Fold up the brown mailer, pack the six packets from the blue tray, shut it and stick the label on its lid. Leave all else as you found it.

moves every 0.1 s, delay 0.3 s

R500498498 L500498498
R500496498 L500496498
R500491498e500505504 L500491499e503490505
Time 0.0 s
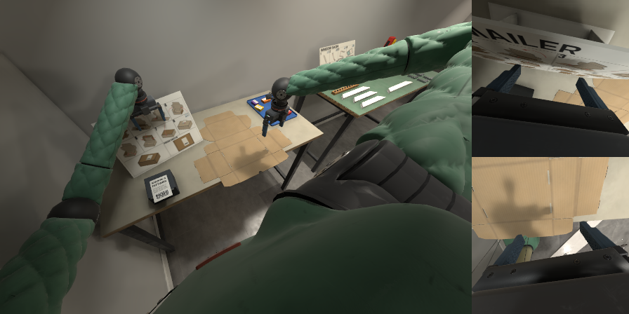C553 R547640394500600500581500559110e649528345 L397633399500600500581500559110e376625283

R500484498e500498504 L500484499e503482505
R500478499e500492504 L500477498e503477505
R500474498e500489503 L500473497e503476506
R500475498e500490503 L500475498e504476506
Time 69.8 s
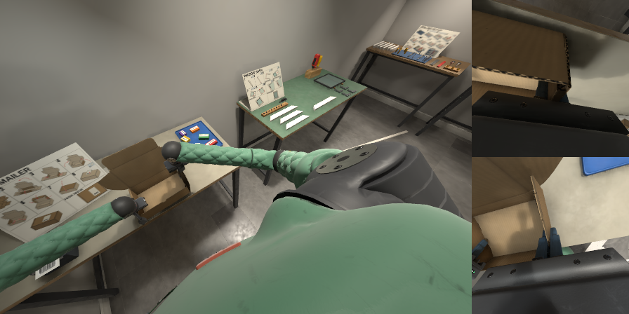C552 R426682364485597521581500558002e557654355 L373711324479592533419502442009e324607209

R500499499500500501540
R500499499500500501540
R501498499500500501540
R501498500500500501540
R501499500500500500520
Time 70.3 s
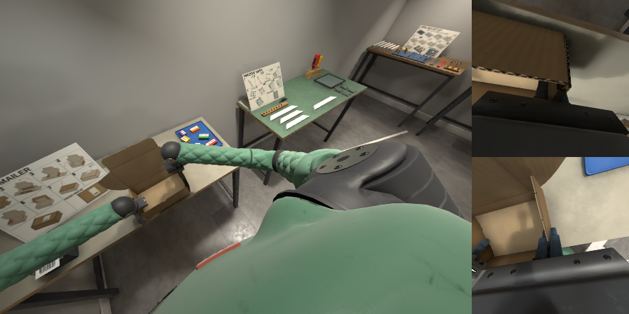C552 R425683364485597521581500559002e557654355 L373711324479592533419502442009e324607209

hold
R502498500
R508493507500500502500
R516488517500501504500
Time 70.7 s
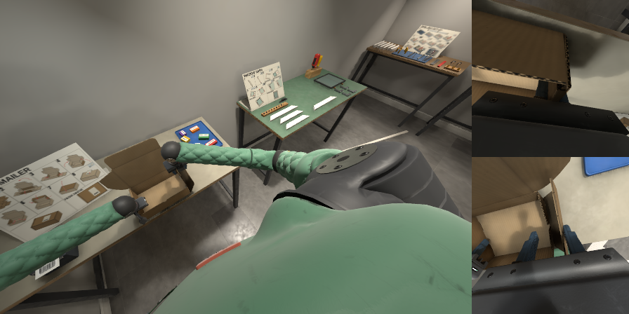C552 R425682364485597521581500559050e557654355 L373711324477592532419500442009e324607210

R527484527500501506500
R536484533499500507500e544482509
R541492535497500506500e549479507
R543503534496500504500
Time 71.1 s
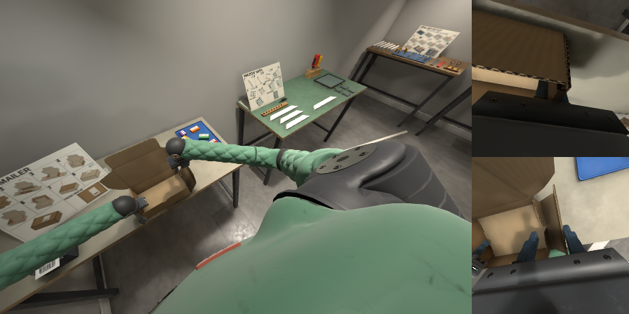C552 R430679369481596521581503558050e562653356 L373711324478592532419500442009e324607210

R538517528495499502500
R529530521495499501500
R513542509495500500500
R497549498495500500500
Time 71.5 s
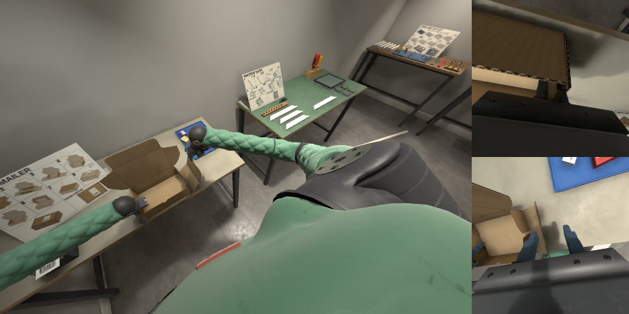C552 R447678384474595517581512558050e582645358 L373711324477592532419500442009e323607210

R482546485496499500500
R473535479498499499500
R472511478500500500500
R475490480
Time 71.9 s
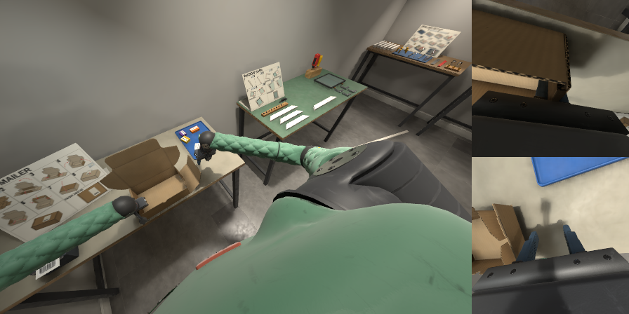C552 R450698386473596509580517557050e589646354 L373711324477592532418500442009e323607210

R477480482503501501500
R476482481504500500500
R475482482507500501500
R476482486510501501500e477505503
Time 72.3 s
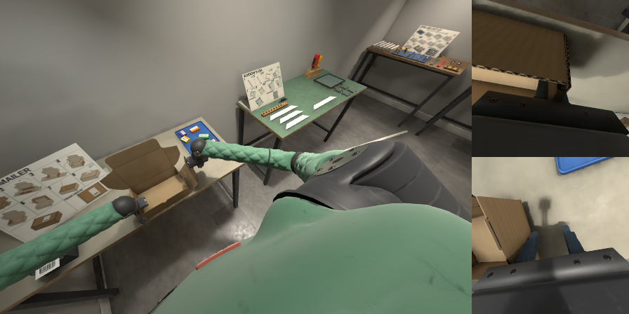C552 R440700379473596508580518557048e579653351 L373711324477592532418500442009e324607210

R477481487511501501500
R478481487512500501500
R477491486512500500500
R477505486511500500500
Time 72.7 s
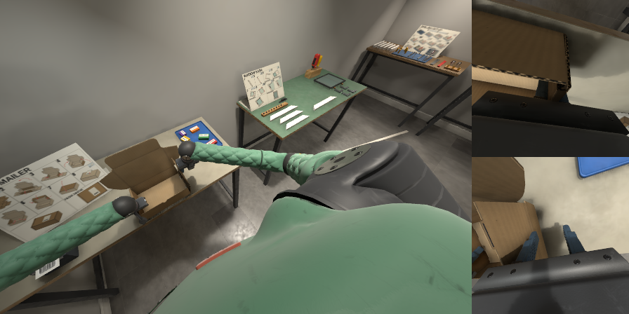C552 R429692373473595518581512557050e570655352 L373711324478592532418500442009e324607210

R481519488509500501500
R488527492506500501500
R497530497503500500500
R502528501e501503496
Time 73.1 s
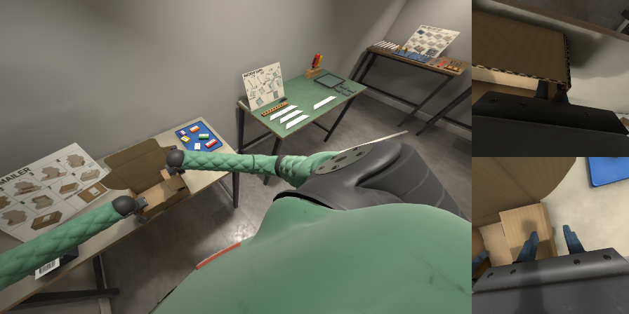C552 R420691368473590533581502558049e560658351 L373711324477592531419500441009e324607210

R504522502
R504516502
R503509501
hold
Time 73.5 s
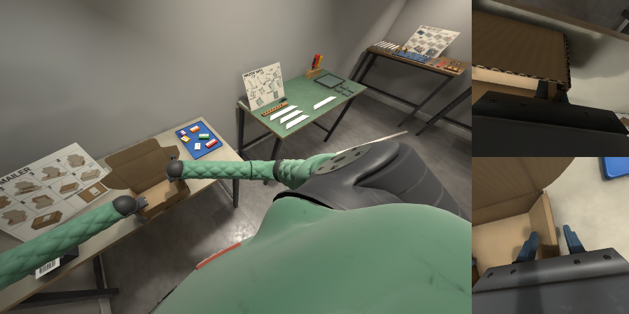C552 R418703367473589537581500558050e559661347 L373711324477592531419500441009e324607211

hold
hold
R502500501500500500460 L499504500504500503540
R501500502500499500460 L499500500504500503540
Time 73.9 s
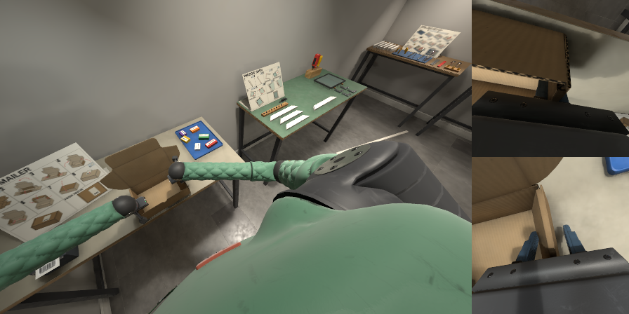C552 R419706367473589537581501558050e559662346 L373711324477592532419500442009e324607210

R501499501500499500460 L499494500504500503540
R501498501501500500460 L500486500504500503524
R502498501501501500475 L501470500503501502500
R502499499501500499500 L501459500
L501471500
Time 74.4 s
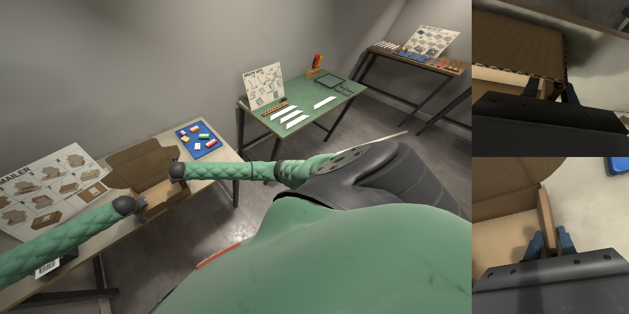C552 R419706367472589536581501559026e560661346 L373710324476592532419500441047e324606209

L502489500
hold
hold
hold
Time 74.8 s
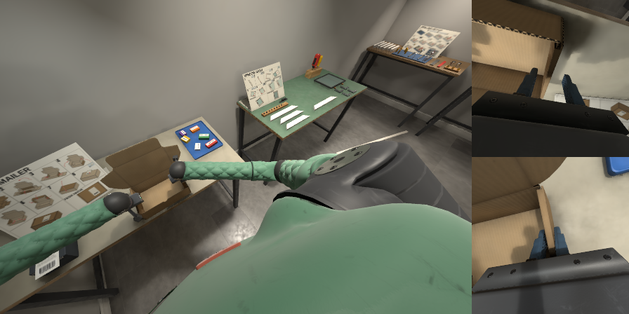C552 R419706367472589536581501559015e561661346 L373697324475590535418500442049e322601207

hold
hold
hold
hold
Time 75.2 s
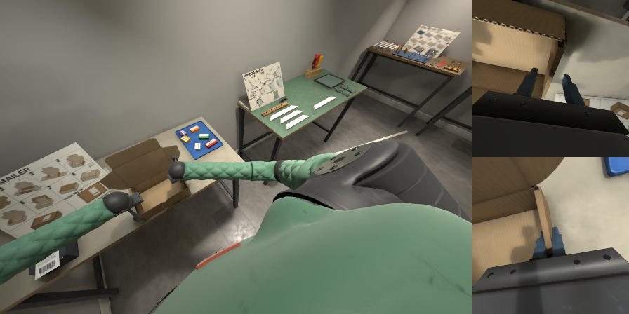C552 R419706367473589537581500559009e560661346 L373697324475590535419500442049e322601207

L502499501
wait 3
R501504500500500500506 L502480498502492497500
R501509500 L503463496503482493500e497492495
R501514500 L503468496505470489500e499500494
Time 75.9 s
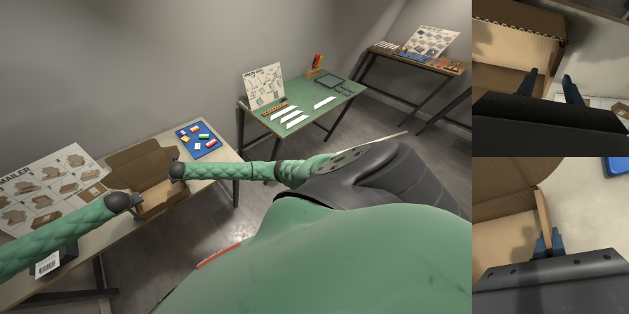C552 R419706367473589537581500559009e560661346 L373697324475590535419500442049e322601207

R501519500 L503483497507461486500e504513494
R501522500 L503492497508457484500e506519491
R502523501500500500506 L502494498508457484500e507519492
R502522501 L502496498508457484500
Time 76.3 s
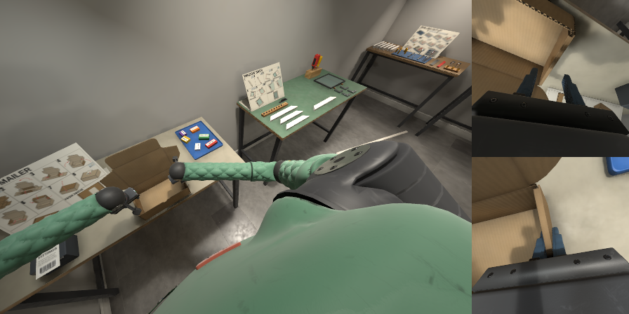C552 R419708368473589537581500559010e560662346 L373687323475591533437510423049e321600205

R501521502502500502500 L502496499508459485500
L501498499505475491500
hold
L500499501500499500500
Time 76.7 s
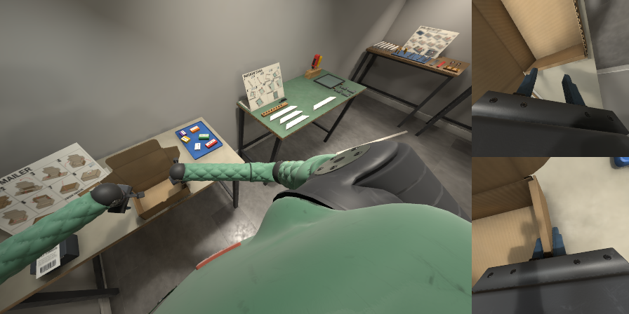C552 R419712368475591534581500559010e558662346 L374684322478593528501529404049e323608201

hold
R501518503504500503490 L501498500500499500520
R501511502502500502500 L500498496501493498500
R501504501501500501500 L498497492503485496500
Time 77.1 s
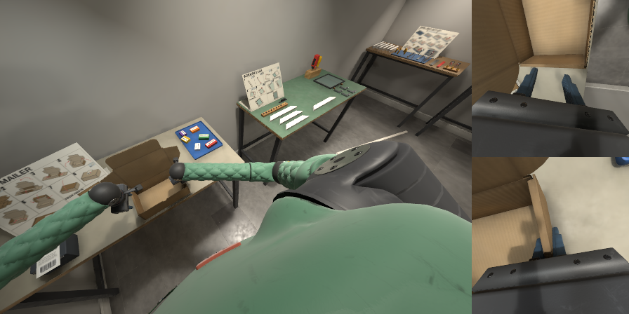C552 R418712368475591534581500559010e558662347 L373684323480594528525532409049e325611199

R500501501 L495496487505477494500
R499498502500500501500 L494496482507472492500
R495498507 L495496480507469491500
R491498512501500501500 L495496481507468491500e504504479
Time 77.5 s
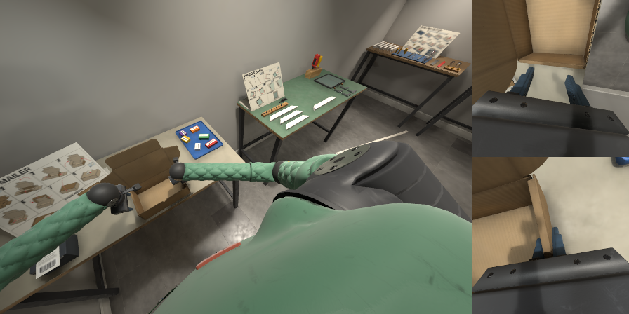C552 R419711368475591534581500559009e559662346 L373683320480594527536533413069e325612196

R487498519 L494496482507469491500
R483498525e478494510 L493497482507469491500
R481499527e475494511 L493498482507468491500
R482499526e476494508 L494497483507469491500
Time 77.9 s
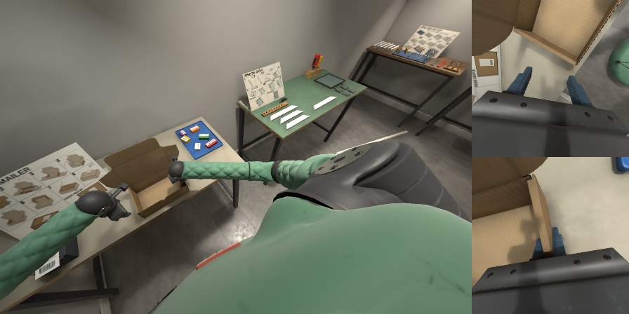C552 R417711370475591533581500559009e557662346 L370682312480594528575533442069e327615184

R486499520 L494497484506472492500
R492498512 L495498486505475493500
R497498506 L497498488504480495500
L499498492503486496500
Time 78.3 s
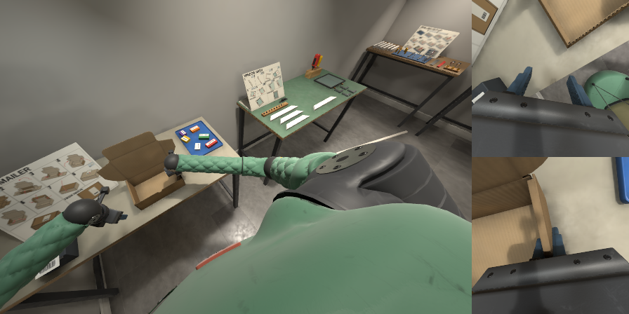C552 R409711381476591533581500559009e549659350 L367681304480594528596524487069e330616173

L500498496502492498500
L501499498
hold
hold
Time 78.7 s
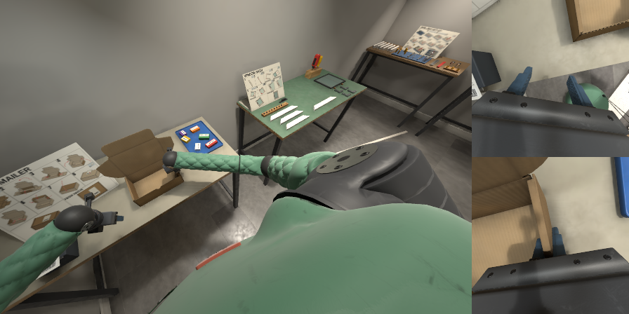C552 R407711385475591534581500559009e546659351 L364681299480594528597515519069e331617167

R501499499500500500540 L500499497501498499500
R501498499500500501540 L498498494501494499500
R501495500501500501540 L496498490502491498500
R501489500500500500540 L495498488503490497500
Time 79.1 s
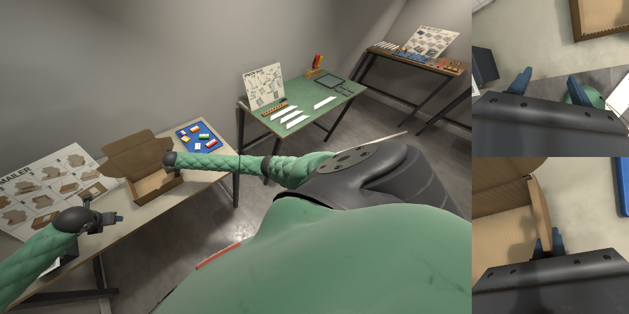C552 R407711385475591533581500559009e546659351 L364681299480594528597514521069e331617166

R500468500499500499540 L494498486503489497500
R502449503497501498540 L494498487503489498500
R511446509494506497523e492485517 L494498487504489498500
R523456515492513495500e496487515 L495498487504489497500
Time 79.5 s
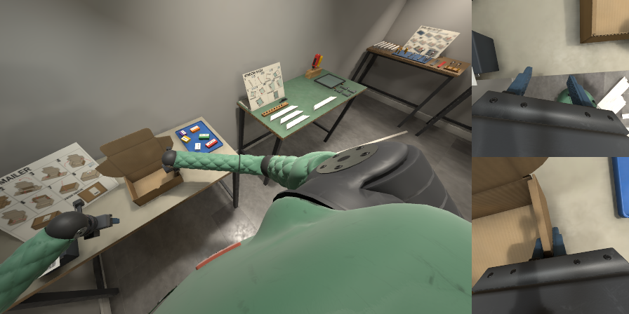C552 R407708385476591533581500559022e546658351 L362681295480594528593510535069e332615161

R539479524492521495500e505495506 L495498488503490497500
R549501531493528496500e514502498 L495498490502491498500
R552512538495533498500 L498499492502492499500
R547512542498534500500 L499498494502495499500
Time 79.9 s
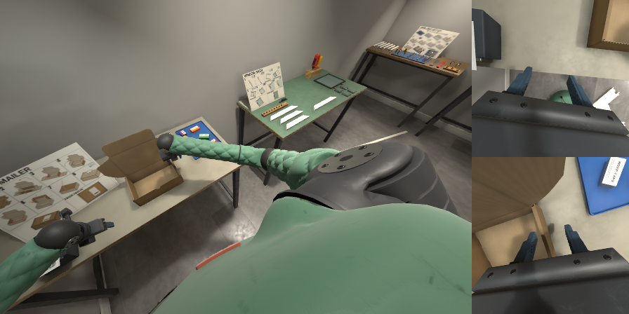C552 R413687389484595528588501548055e546653357 L359680289479593530587503550069e333612154

R543512546500535500500
R538512547500536499500e497502497 L500499499500499500500
R536512550500536499500e491500501
R535511551500535500500e488500502
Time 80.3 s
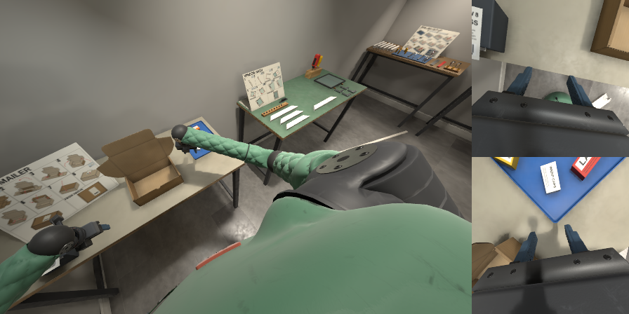C552 R434692406499597526600501500055e553655355 L356680286478593530581500558069e333610150

R533510546501531500500e487499502
R530509540501527499500e487497504
R525507531501521500500
R519504522501514500500
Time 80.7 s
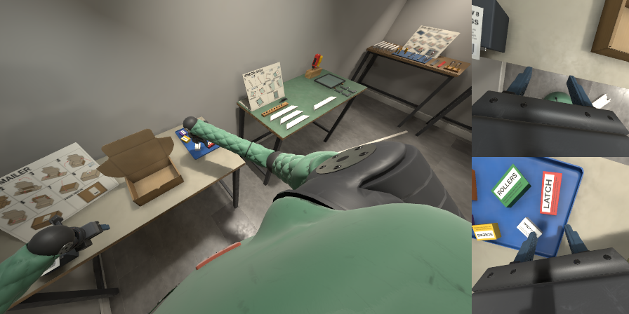C552 R449698427512597522587500450055e553656354 L356680286478593530581500559069e333610150

R511501511500507500500 L501498499
R503499502500502500500
R501499500
hold
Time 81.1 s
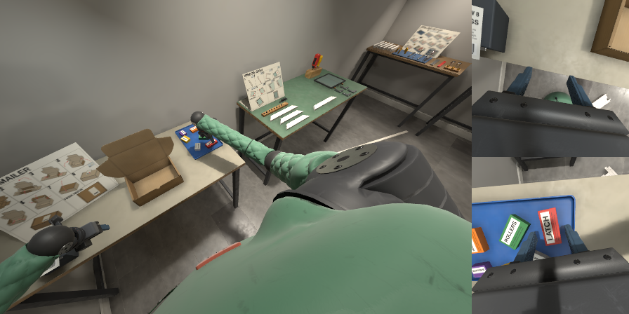C552 R458701439518597518570500428055e551655354 L356680286478593530581500559069e333610149

hold
hold
hold
R502500500
hold
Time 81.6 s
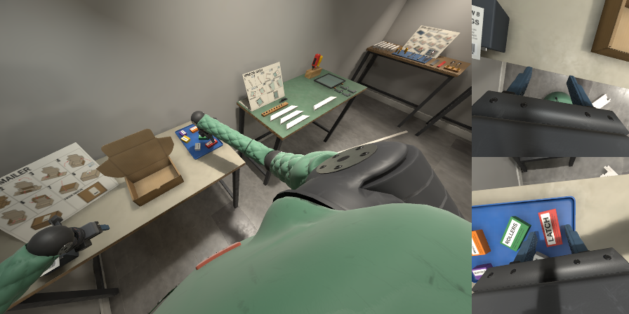C552 R458701439518597518569500428055e551655355 L356680286478593530581500559069e333610149

R501499500
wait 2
R500510500
R499521501
R499524500
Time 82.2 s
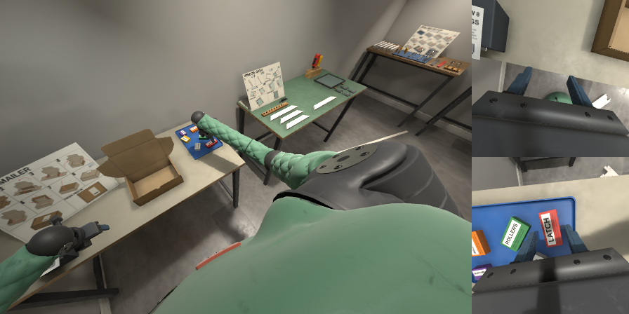C552 R458701439518597518569500428055e551655355 L356680286478593530581500559069e333610149

R501521500
R501513500
hold
hold
